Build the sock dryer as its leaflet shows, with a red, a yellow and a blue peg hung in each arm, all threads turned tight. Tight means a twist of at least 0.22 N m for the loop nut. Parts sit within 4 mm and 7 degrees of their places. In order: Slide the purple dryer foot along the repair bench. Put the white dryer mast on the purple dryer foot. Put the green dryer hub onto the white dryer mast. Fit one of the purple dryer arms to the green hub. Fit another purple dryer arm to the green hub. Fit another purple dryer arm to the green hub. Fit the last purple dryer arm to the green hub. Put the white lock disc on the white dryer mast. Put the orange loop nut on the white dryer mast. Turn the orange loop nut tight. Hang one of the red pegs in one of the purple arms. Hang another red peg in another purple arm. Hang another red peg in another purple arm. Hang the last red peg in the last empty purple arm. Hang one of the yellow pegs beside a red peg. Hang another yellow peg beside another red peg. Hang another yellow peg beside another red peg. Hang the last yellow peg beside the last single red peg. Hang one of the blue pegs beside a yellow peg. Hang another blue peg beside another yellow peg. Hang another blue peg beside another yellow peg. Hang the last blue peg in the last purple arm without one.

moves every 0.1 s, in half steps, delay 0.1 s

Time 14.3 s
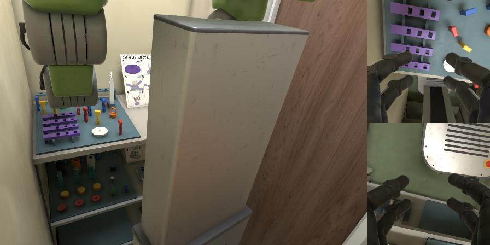C529 R512707437512598483430497429050t518467647i518533647m482533647r482467647e545602399 L391596481500600500581500559042t518529646i518471647m482471647r482529647e425549414

R501486498e498486501 L503486497e500488500
R502472499e497470503 L503472497e500474500
R502462499e497460503 L501460498e499462502
R501464498e497464503 L501464498e499464502
R500476500e497480503 L501476498e499476502
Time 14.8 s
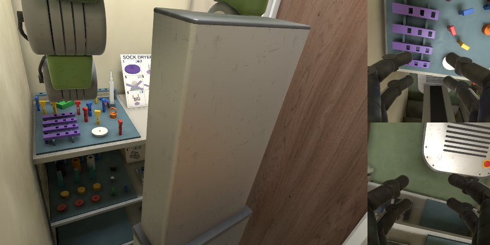C529 R512701437512598483430497429050t518467647i518533647m482533647r482467647e545595399 L391590481500600500581500559042t518529646i518471647m482471647r482529647e425543414

R500492500e498494499 L501490496
Re500502500
L501498498
hold
hold
